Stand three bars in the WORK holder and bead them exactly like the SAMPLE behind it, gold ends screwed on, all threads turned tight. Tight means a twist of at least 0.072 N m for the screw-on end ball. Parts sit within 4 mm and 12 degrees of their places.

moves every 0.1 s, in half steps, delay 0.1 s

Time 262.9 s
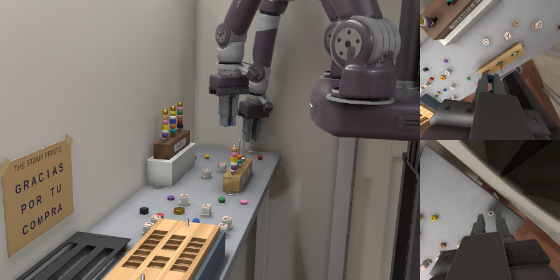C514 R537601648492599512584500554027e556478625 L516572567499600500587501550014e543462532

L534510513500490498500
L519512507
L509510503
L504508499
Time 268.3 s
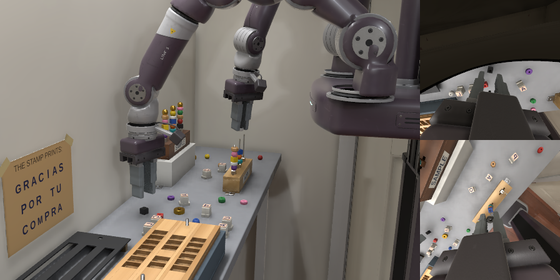C514 R523575571493599512584500554017e560458573 L467602507500600500559500580027e508488501

hold
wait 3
R502498502 L503498504
hold
hold
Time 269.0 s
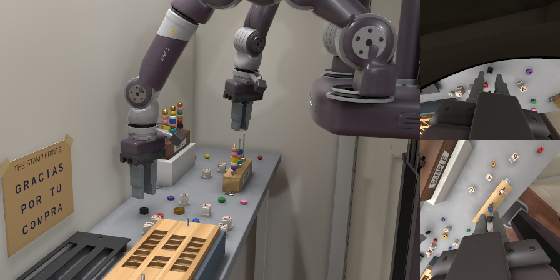C514 R523575571493599512584500554017e560458573 L467602507500600500559500580027e508488501

R502500502
hold
hold
R502508500
R504518499
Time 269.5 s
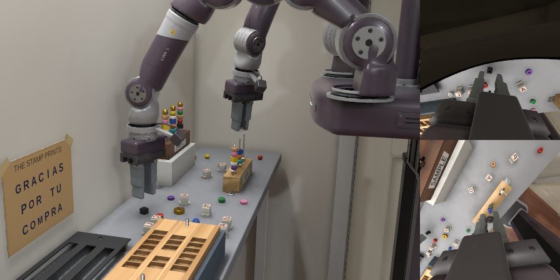C514 R522576571493599512584500554017e560458573 L467602507500600500559500580027e508488502

R504522499
R502524500
R502526500
R502526502
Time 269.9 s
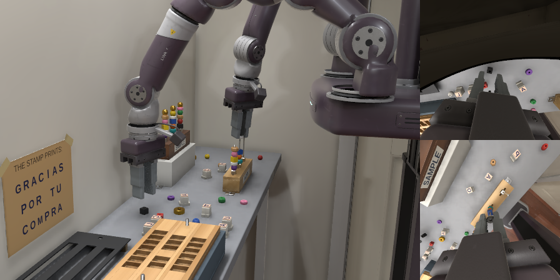C514 R523581571493599512584500554017e558462573 L467602507500600500559500580027e508488502

R502526502
R502524500
R504518499
R502510500
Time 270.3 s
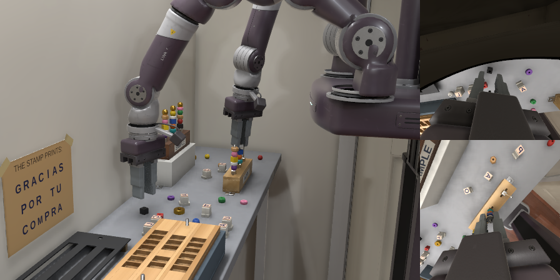C514 R523587571493599512584500554017e554467572 L467602508500600500559500580027e508488502

hold
hold
hold
R502498500500500500510
R502498500500500500509
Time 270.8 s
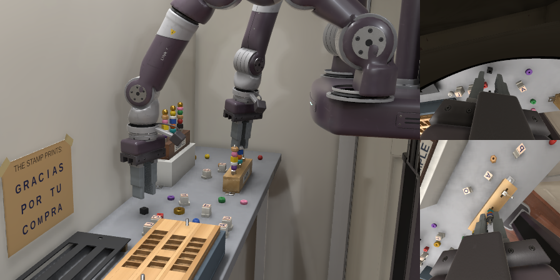C514 R523588571493599512584500554017e554467572 L467602507500600500559500580027e508488502

hold
hold
R502488502
R502470502
